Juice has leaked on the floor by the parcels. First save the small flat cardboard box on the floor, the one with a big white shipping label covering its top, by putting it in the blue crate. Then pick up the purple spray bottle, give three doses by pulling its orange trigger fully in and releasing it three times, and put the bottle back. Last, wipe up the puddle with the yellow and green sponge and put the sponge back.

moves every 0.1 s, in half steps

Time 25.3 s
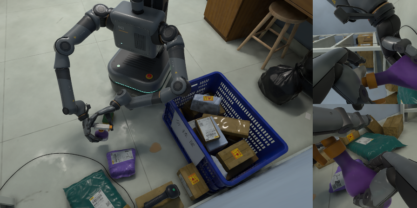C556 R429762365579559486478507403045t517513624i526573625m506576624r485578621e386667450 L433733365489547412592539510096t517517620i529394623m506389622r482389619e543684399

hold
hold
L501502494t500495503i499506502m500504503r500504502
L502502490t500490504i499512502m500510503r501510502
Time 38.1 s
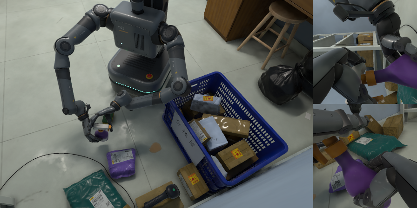C556 R429762365579559486478507403045t516514624i526574625m506576625r485578621e386667450 L434733366490547412591539510096t517514622i529395624m506393624r482393621e544684399

L504466564e506494499
L498462563504498499500
L475456544515496497500
L451456519527494497500
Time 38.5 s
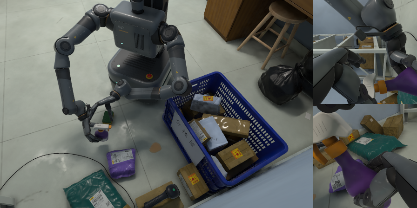C556 R429762365579559486478507403045t516514624i526574625m506576625r485578621e386667450 L433725377491551415592538513096t517513622i529395624m506393624r482393621e543683399

L437460500535494499500
L437470489537496497500e448478485
L448488494536500495500e458476487
L462504507536504493500
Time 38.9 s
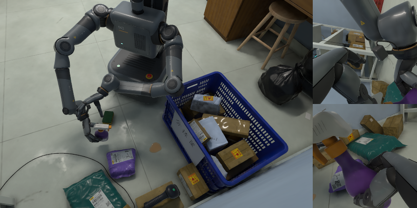C556 R429762365579559486478507403045t516514624i526574625m506576625r485578621e386667450 L420720377495572431592529524096t517513622i529395624m506393624r482393621e533679396

L478526516535508491500
L491540523535510489500
L502552531533514488500
Ri499481495r499495499 L507558536531516488500
